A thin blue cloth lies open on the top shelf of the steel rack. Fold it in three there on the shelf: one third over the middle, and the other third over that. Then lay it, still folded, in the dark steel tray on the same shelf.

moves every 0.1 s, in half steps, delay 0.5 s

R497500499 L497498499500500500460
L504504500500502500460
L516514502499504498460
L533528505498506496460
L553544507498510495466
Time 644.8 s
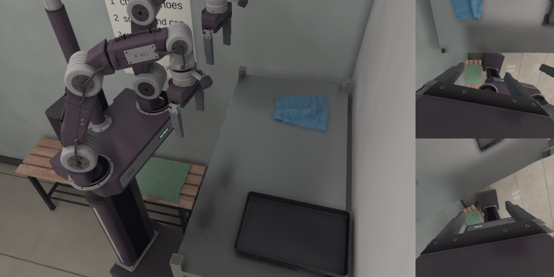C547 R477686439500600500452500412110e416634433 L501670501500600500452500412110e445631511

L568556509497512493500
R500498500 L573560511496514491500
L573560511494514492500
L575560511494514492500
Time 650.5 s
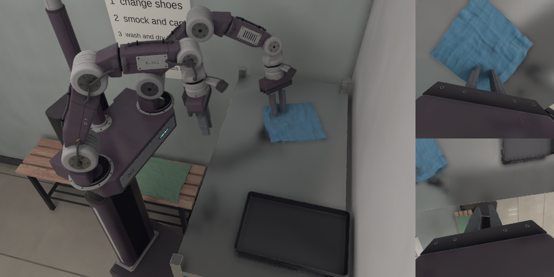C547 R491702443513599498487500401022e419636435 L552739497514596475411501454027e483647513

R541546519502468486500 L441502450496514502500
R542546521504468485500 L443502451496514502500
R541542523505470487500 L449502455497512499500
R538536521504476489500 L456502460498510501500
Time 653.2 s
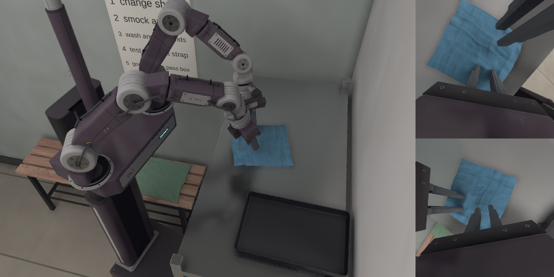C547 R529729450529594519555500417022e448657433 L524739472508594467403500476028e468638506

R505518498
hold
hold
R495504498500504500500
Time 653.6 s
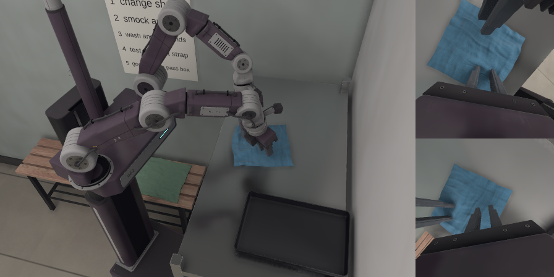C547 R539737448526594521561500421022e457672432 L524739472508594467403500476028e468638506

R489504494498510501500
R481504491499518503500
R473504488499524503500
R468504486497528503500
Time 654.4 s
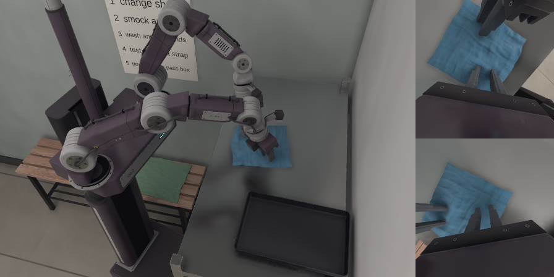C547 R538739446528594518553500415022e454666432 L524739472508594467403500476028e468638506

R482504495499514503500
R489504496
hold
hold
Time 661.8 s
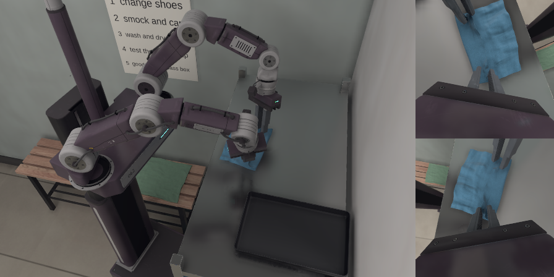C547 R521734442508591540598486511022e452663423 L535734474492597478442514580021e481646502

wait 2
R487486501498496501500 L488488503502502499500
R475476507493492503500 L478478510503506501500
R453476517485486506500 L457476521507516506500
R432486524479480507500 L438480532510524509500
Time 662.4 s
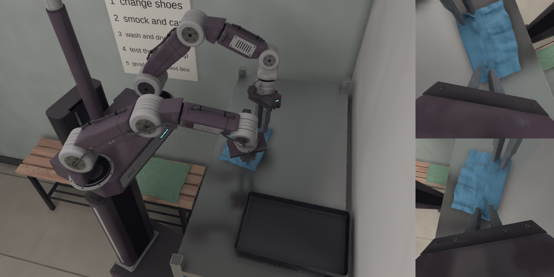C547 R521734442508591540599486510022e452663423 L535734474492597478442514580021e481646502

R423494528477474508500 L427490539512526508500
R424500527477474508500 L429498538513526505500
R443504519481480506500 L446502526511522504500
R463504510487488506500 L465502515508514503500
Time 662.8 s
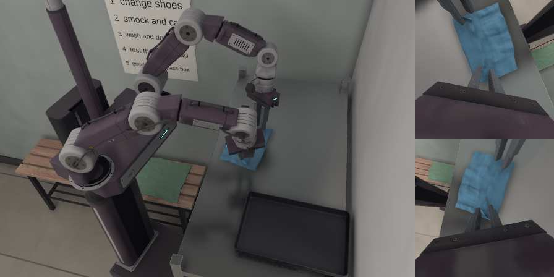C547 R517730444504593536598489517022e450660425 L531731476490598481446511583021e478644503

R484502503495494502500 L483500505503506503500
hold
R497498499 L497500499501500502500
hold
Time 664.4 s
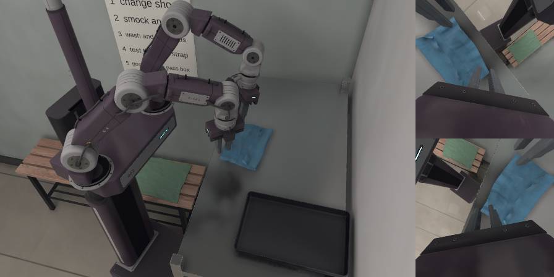C547 R500730450493598518593500536022e442651434 L516731485482598493464500593021e470639504

R494530501500498500500 L494530501
R496520500500498500500 L493518499
R501508502 L496508495
R503502503500500500492 L499502492501500497493
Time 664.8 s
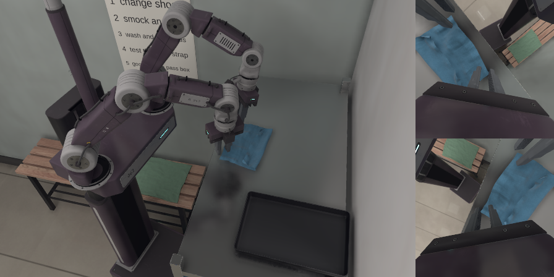C547 R500736450493598518593500537022e443652434 L515736485482598493463500593021e472640504

R503502503 L500500491
R504502500500500500490 L500500491500500500490
R504502500500500500493 L501500493500500500490
R504502500500500500494 L501500493500500500494
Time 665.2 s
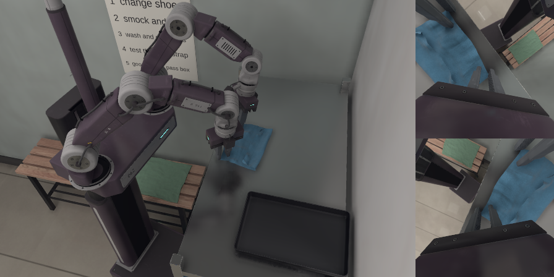C547 R500739451493598517592500538022e444653434 L514739485482598493462500593021e473641503

R503502501 L501500493500500500495
R503500501500500500495 L499500494
hold
hold
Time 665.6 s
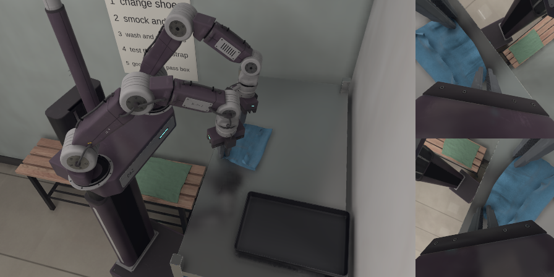C547 R501739451493598517592500538003e445654434 L515739483483598493462500593002e473641503

hold
R499494498502506499500 L501492497500494500500
R503484497502514499500 L503484497500486500500
R507472497500524500500 L506472493500476500500
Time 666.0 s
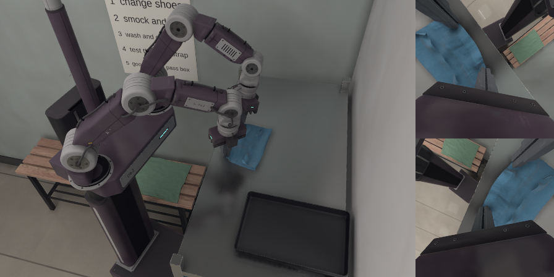C547 R502739452492598517592500538002e446655435 L515739483482598493462500593002e474641502

R509462496500532500500 L508464492500468500500
R511462495500536500500 L509462491500464500500
R515466494500536500500 L512466492499464498500
R518472492500536500500 L516472491500464500500
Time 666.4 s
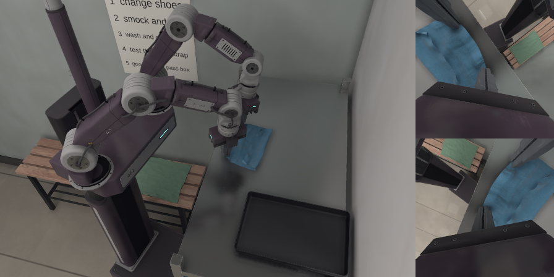C547 R503738451493598518594500534002e445654434 L516738482483598493458499591002e473641502

R519476489500536500500 L519478489500464500500
R521482488500536500500 L520484487500464500500
R522486490500536500500 L521486488500464500500
R520490491499536498500 L519490489500464500500
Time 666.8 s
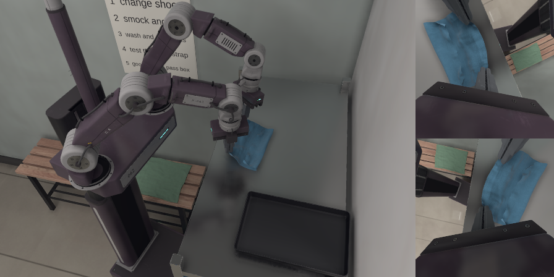C547 R506730450499598519600500507002e444653433 L519730481486598488434500575002e471640504

R519494489499536498500 L519492489499464498500
R519496489499538498500 L519498489499464498500
R521502488500538500500 L519502489500464500500
R521506488500536500500 L519506489500464500500
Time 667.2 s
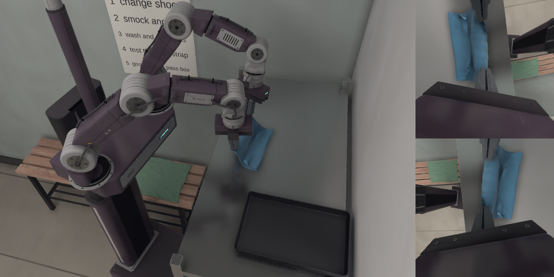C547 R512727448503598519598501480002e445654433 L524727478489598485417499555002e472640504

R521510488499536498500 L521508488499464498500
R521514488499536498500 L522512490499464498500
R517516490502536499500 L518516492500464500500
R517518490502536499500 L518518492500464500500
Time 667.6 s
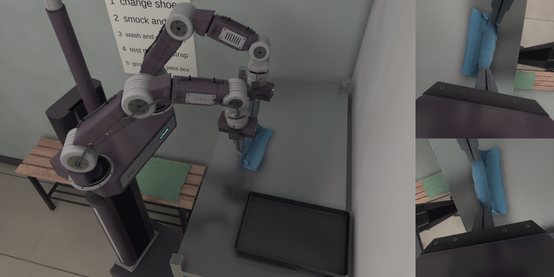C547 R516727446508598517589500454002e447656432 L529727476493598482405499531002e474641503

R517520490499534498500 L518518492501466497500
R514518492499526498500 L512516492501472497500
R507510495500518500520 L507510495500482500520
R500504496500510500500 L501502497500492500500
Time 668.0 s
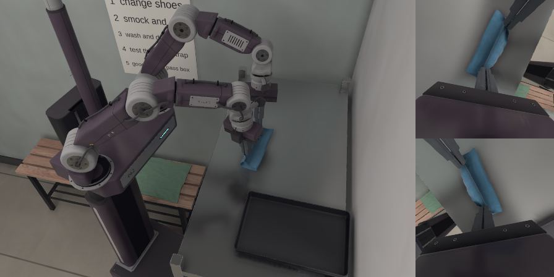C547 R521730444512598515576500435002e449658432 L533730475498598481400500509002e476643503

R497498497 L497496499
hold
R496496500 L496496500500500500500
hold
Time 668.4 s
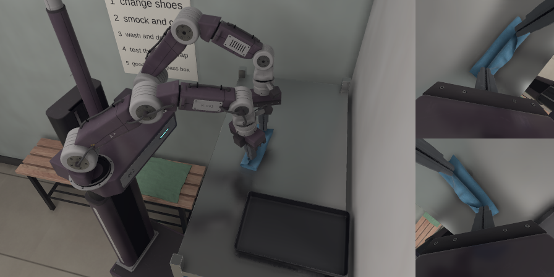C547 R524733443515598512562500421002e450660432 L537734473502598481401500488007e477644502

hold
hold
hold
hold
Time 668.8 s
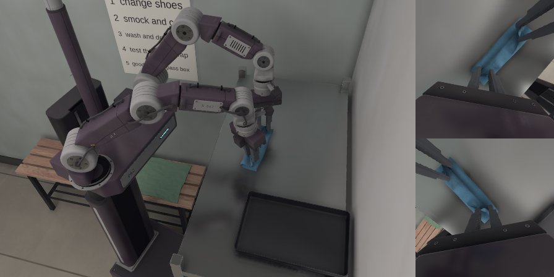C547 R525733443515598512561500421022e450660432 L537733473502598481401500487022e477644502

hold
hold
R497498497
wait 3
R497500497500500500506 L496500500500500500506
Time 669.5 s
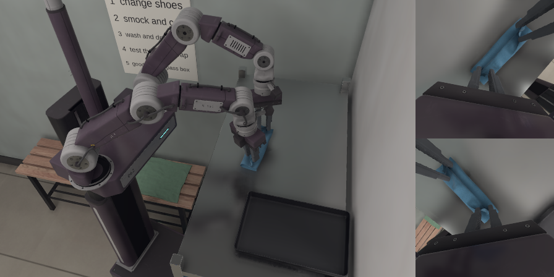C547 R525733442515598512561500421022e450660432 L537733473502598481401500487022e477644502

R498502495 L494502501
R497506493 L495506502
R496508495 L495506502
R495506498 L496506500
R497504499 L496504500
R497502499 L496502500
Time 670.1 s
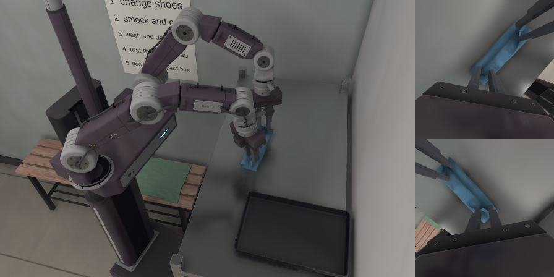C547 R525734442515598512561500421028e451661432 L537734473502598481401500487022e478644502

hold
hold
hold
hold
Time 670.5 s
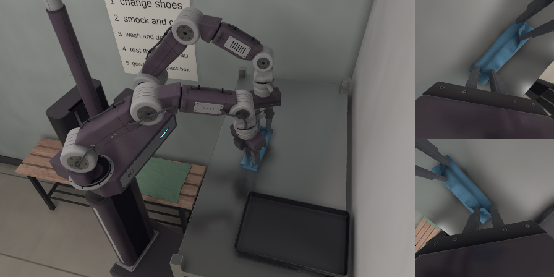C547 R525735441515598512561500421028e451661432 L537735474502598481401500487028e478644502

L497500499
L499500498
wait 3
R493500503 L490498498
R489500505500500500491 L488500497500500500490
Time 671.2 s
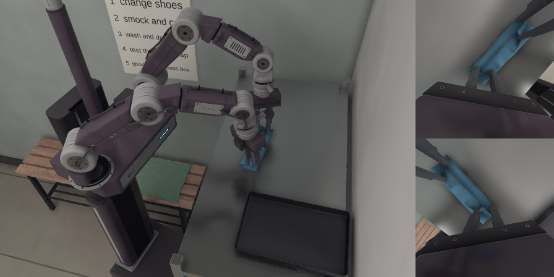C547 R525736441515598512561500421028e451661432 L537736474502598481401500487028e478644502

R489500505 L488500497
R491498504500500500490 L488498499500500500491
R493500505500500500491 L490498498
R495498504500500500494 L492498497499500498495
R495498502500500500495 L491498500
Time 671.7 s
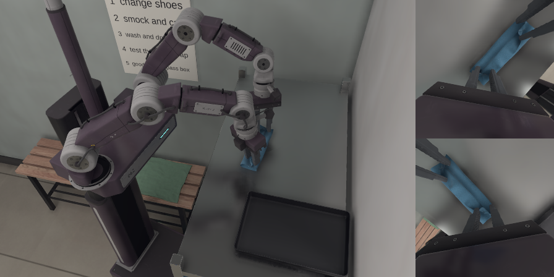C547 R524736442515598511561500421023e450660432 L536736474502598481401500487018e478644502

R493496503 L491496500
hold
R496498500
hold
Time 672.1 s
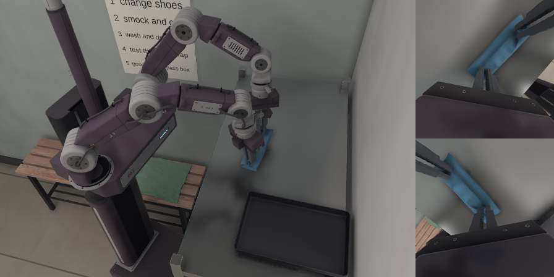C547 R523736443515598511561500421004e450660433 L535736473502598481401500487002e476643502

hold
hold
hold
R497492497 L497492499
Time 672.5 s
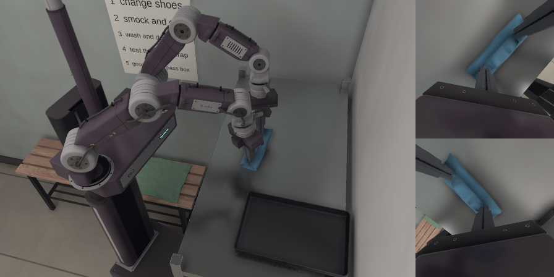C547 R523736444515598511561500421002e449659433 L534736473503598481401500487002e476643502

R496484495 L498484501
R497474493 L501476502
R499470492 L503470503
R500468491 L505468502
R500470491 L505468502
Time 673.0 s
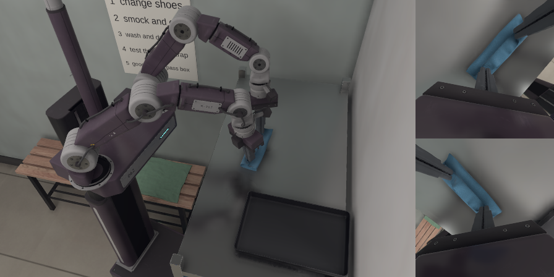C547 R523735443515598511561500420002e450659433 L534735473503598481401500487002e476643502

R499476492 L503474503
R499482494 L501482502
L500490500
hold
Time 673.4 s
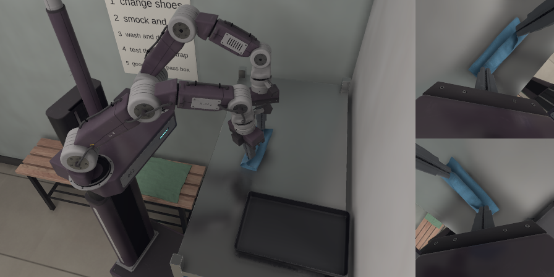C547 R523730442515598511561500420002e449659432 L535730474503598481401500487002e475642502

hold
R499498494499506498500 L502498499502492499500
R502498490499516498500 L508498499500484500500
R509498485500526500500 L514498498500474500500
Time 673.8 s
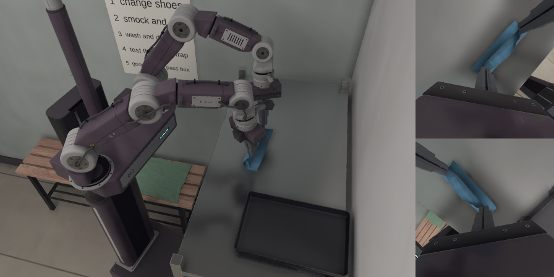C547 R524726441515598511561500421002e450660432 L537726474503598481401500487002e475642503

R515502485502530499500 L521502497500470500500
R516504486500528500500 L520504496500472500500
R512504488500520500500 L514504496500480500500
R504502494500512500500 L505500498502490499500
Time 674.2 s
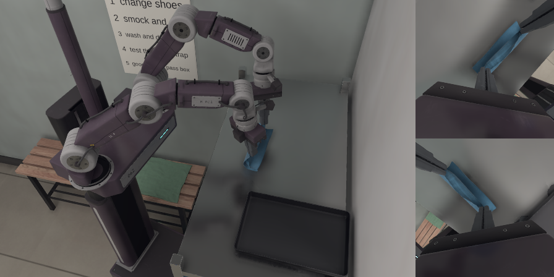C547 R525726440516598510554500416002e450659432 L538726474504598481402500480002e475642503

L500498500501496497500
hold
hold
hold
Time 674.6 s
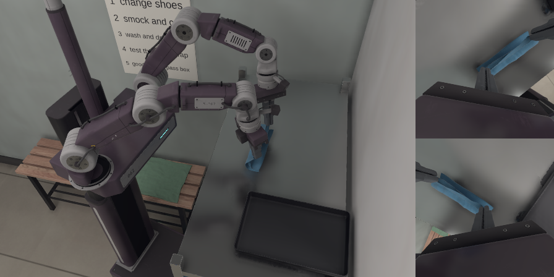C547 R528727438517598508540500408002e453664431 L542727474506598482407499463002e478644502

R498508496 L497506499
R500516496 L499516498
R500526496 L501526497
R500532496 L501530497
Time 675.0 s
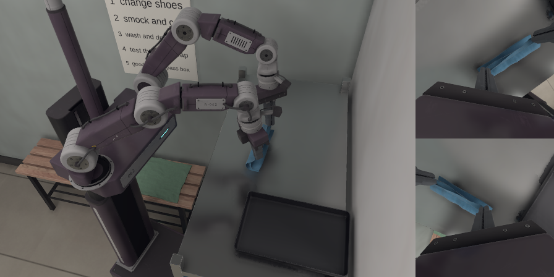C547 R529727438518598507538500407002e453664431 L542727474508598482408500462002e477644502

R498526496 L499526498
R497516499 L497516499500500500500
R496506500 L496508500
hold
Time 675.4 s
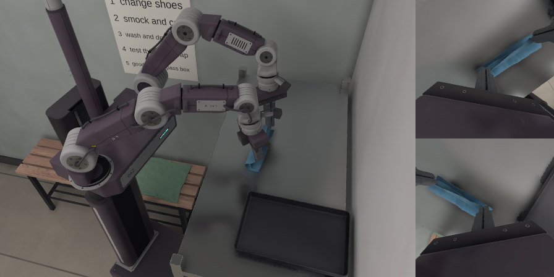C547 R529731437517598508538500408002e453665431 L543731473507598482408500462002e479645501

hold
hold
R489500500 L492498501
R484500503 L486498504
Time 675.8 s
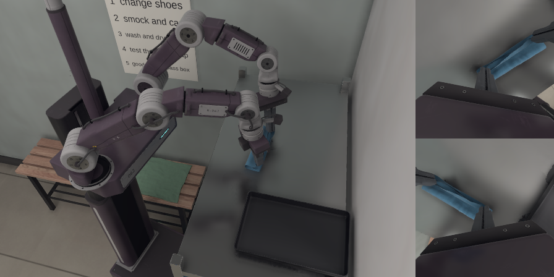C547 R530735437517598507538500407002e454665431 L543735473507598482408500462002e480646501

R482498504 L481496506
R482496504 L481496506
R486498504
L494498501
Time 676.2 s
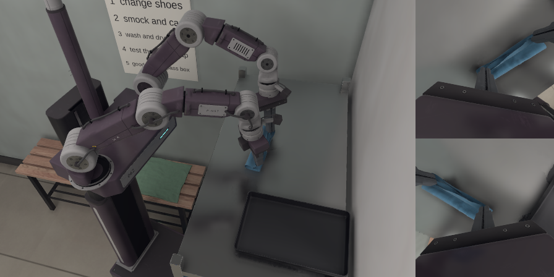C547 R529735437517598507538500408002e453664431 L543735473507598482408500462002e480646501

hold
hold
R497498497
hold
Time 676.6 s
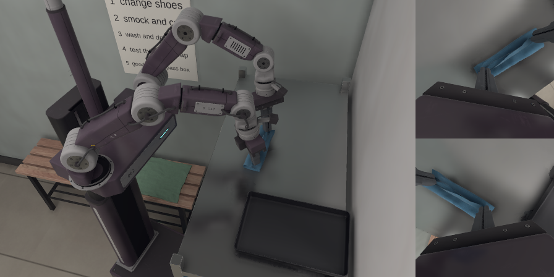C547 R526735438518598507538500407002e451661432 L540735475507598482408500462002e478644502

R496496500500502500500 L496498500500498500500
R498498501500506500500 L497498497500492500500
R500500500500512500500 L500500496502486499500
R503500501499520498500 L499500494502480499500
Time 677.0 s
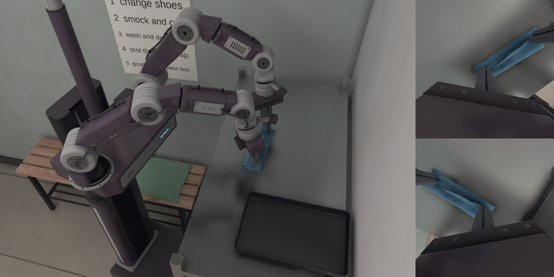C547 R527735438517598507538500407002e451661432 L540735474507598482408500462002e478644502

R503498501499520498500 L499498492500480500500
R501498502500516500500 L498498495500484500500
R498498501500510500500 L498498496500490500500
hold
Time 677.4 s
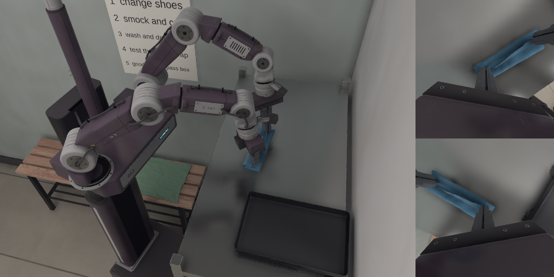C547 R527735439518598506532500405002e451662432 L541735474508598483410500455002e478644501

R497498499500502500500
hold
hold
hold
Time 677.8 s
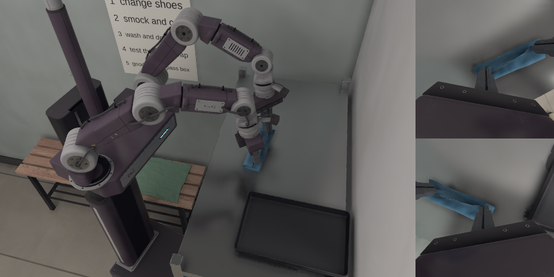C547 R528735439519598504522500402002e451662433 L541735473510598484416500446002e477644501

R498496496 L501494497
R499492494 L505490498
R501492493 L510490498
R503492492500500500520 L510494498500500500520
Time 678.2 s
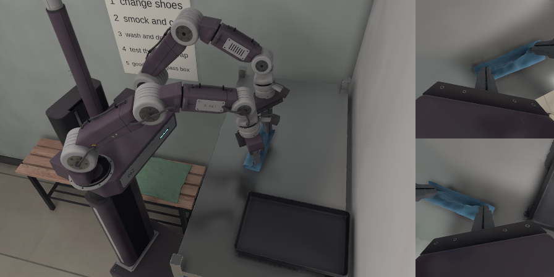C547 R528735439518598504521500402002e452662433 L541735473510598484416500447002e477644501

R502492490 L511494500
R504492489 L510492502
R503490488 L508490503
R501486488 L507484501
R499476492 L503476501
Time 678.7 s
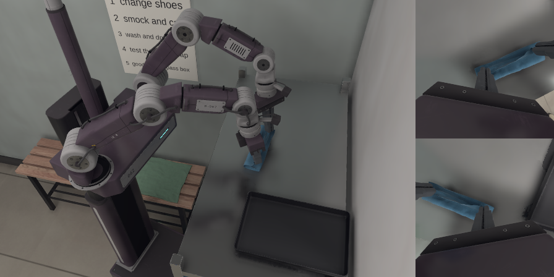C547 R529734438518598504522500402002e453664433 L543734473510598484415500447002e479645500

R497472497 L498470501
R496480500 L496478500
hold
hold
